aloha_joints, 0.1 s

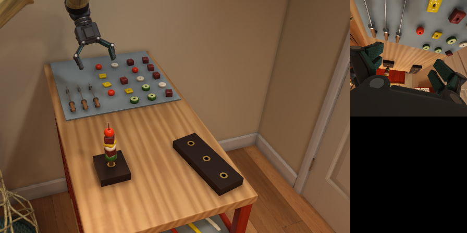R joints 125 -11 54 99 117 85 0, 588 146 148, 13 -59 -80, 99 3 14, 112. Torso joints 632. Base. Camera 305 -1060 803, 37 72 -59, 91 -42 5
[2.181, -0.198, 0.946, 1.737, 2.044, 1.482, -0.001, 1.00, 0.632, 0.000, 0.000, 0.000]

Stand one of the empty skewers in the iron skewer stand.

[2.161, -0.206, 0.947, 1.711, 2.120, 1.555, -0.017, 1.00, 0.631, 0.000, 0.000, 0.000]
